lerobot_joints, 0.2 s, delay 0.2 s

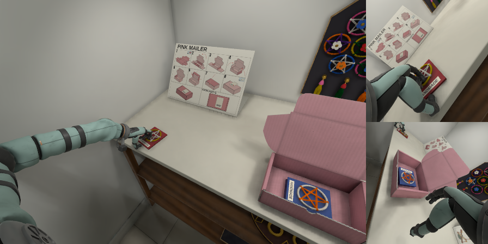R joints 33 61 -3 110 107 -95 16, 498 -300 922, 0 0 -100, 71 71 0, 70, tips 12 -2 104, 18 81 106, 3 80 105. L joints 12 84 -24 89 103 -27 -9, 492 503 780, 12 -3 -99, -97 21 -12, 22, tips 13 -15 91, 14 -63 91, 5 -37 62. Torso joints 196. Base. Head 32 31. Camera 167 48 1325, 62 45 -65, 52 -85 -10
{"right_j1.pos": 32.8, "right_j2.pos": 61.4, "right_j3.pos": -3.4, "right_j4.pos": 109.7, "right_j5.pos": 107.2, "right_j6.pos": -95.4, "right_j7.pos": 15.8, "right_grip.pos": 86, "right_thumb_x.pos": 12.1, "right_thumb_y.pos": -1.7, "right_thumb_z.pos": 104.3, "right_index_x.pos": 17.9, "right_index_y.pos": 80.7, "right_index_z.pos": 105.5, "right_middle_x.pos": 3.0, "right_middle_y.pos": 80.4, "right_middle_z.pos": 105.3, "left_j1.pos": 12.3, "left_j2.pos": 84.0, "left_j3.pos": -24.5, "left_j4.pos": 88.9, "left_j5.pos": 102.9, "left_j6.pos": -27.3, "left_j7.pos": -9.4, "left_grip.pos": 28, "left_thumb_x.pos": 13.3, "left_thumb_y.pos": -15.0, "left_thumb_z.pos": 90.6, "left_index_x.pos": 13.8, "left_index_y.pos": -63.4, "left_index_z.pos": 91.2, "left_middle_x.pos": 5.2, "left_middle_y.pos": -36.7, "left_middle_z.pos": 62.1, "t1.pos": 195.9, "forward.pos": 0.0, "left.pos": 0.0, "turn_left.pos": 0.0, "pan.pos": 31.6, "tilt.pos": 31.5}

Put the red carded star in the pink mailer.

{"right_j1.pos": 33.1, "right_j2.pos": 61.3, "right_j3.pos": -3.7, "right_j4.pos": 109.4, "right_j5.pos": 107.2, "right_j6.pos": -95.5, "right_j7.pos": 15.8, "right_grip.pos": 86, "right_thumb_x.pos": 12.2, "right_thumb_y.pos": -1.6, "right_thumb_z.pos": 104.3, "right_index_x.pos": 17.9, "right_index_y.pos": 80.9, "right_index_z.pos": 105.5, "right_middle_x.pos": 3.1, "right_middle_y.pos": 80.0, "right_middle_z.pos": 105.0, "left_j1.pos": 12.9, "left_j2.pos": 82.7, "left_j3.pos": -25.0, "left_j4.pos": 87.9, "left_j5.pos": 102.3, "left_j6.pos": -27.4, "left_j7.pos": -9.9, "left_grip.pos": 21, "left_thumb_x.pos": 14.0, "left_thumb_y.pos": -19.3, "left_thumb_z.pos": 91.1, "left_index_x.pos": 13.6, "left_index_y.pos": -59.3, "left_index_z.pos": 91.8, "left_middle_x.pos": 5.2, "left_middle_y.pos": -36.7, "left_middle_z.pos": 62.2, "t1.pos": 195.6, "forward.pos": 0.0, "left.pos": 0.0, "turn_left.pos": 0.0, "pan.pos": 31.6, "tilt.pos": 31.5}
